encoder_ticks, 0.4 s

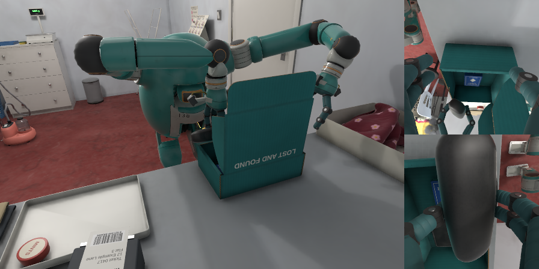R joints 128 49 -82 106 -75 86 85, 449 -29 901, -1 -1 -100, -100 1 1, 51, tips 0 -34 145, 12 35 146, -12 34 146. L joints 114 96 -83 105 -51 69 28, 488 264 915, 0 -49 -87, 100 1 0, 96, tips 0 58 146, 12 -56 147, -12 -56 147. Torso joints 364. Base. Camera 1058 -284 1238, -84 29 -46, 34 94 -4
3504,2609,1116,3257,1192,3025,3014,51,0,-34,145,12,35,146,-12,34,146,3343,3142,1099,3242,1464,2838,2370,96,0,58,146,12,-56,147,-12,-56,147,364,0,0,2048

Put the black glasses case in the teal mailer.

3493,2470,1103,3007,1168,3032,2899,37,0,-24,143,12,24,145,-12,25,145,3344,3143,1100,3243,1465,2839,2371,96,0,57,146,12,-56,147,-12,-56,147,363,0,0,2048
